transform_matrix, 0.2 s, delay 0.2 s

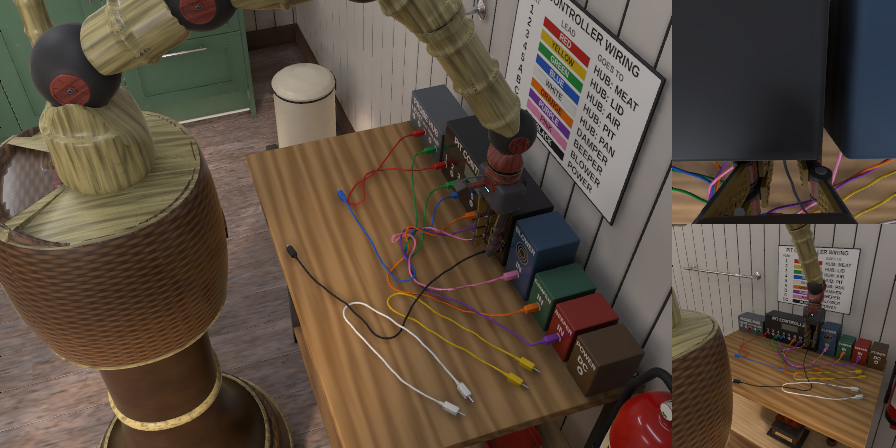R 705 -126 68, -2 0 -100, 3 -100 0, 22. Base. Camera 160 -952 1088, 19 68 -71, 96 -29 -3
matrix: 0.999 0.027 -0.025 0.705 0.027 -1.000 0.000 -0.126 -0.025 -0.001 -1.000 0.068; gripper: 0.022
base: 0.000 0.000 0.000

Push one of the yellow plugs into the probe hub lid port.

matrix: 0.985 -0.172 -0.023 0.674 -0.172 -0.985 0.003 -0.208 -0.023 0.001 -1.000 0.096; gripper: 0.028
